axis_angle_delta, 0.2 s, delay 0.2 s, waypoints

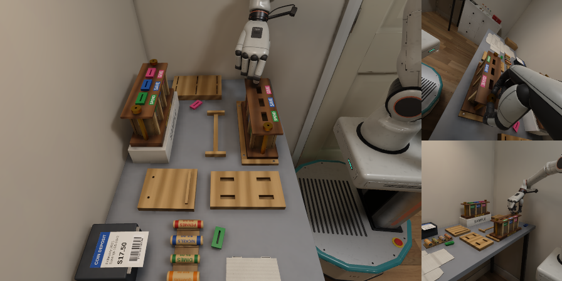R 529 -116 132, 1 3 -100, 13 99 4, 11, tips 24 43 155, 25 90 157, 9 62 106, -14 57 94, -30 55 84. Base. Camera 609 644 620, 9 -67 -73, -99 -10 -3

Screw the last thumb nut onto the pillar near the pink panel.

position: 0.0 0.1 -0.1; rotation: 0.00 0.04 -1.00 3.1; gripper: 0.0; thumb: 0.2 1.0 -0.5; index: 0.2 -0.8 -0.6; middle: 0.0 0.0 -0.7; ring: 0.0 0.0 -0.6; little: 0.1 0.2 -0.6
base: -0.1 0.0 0.0
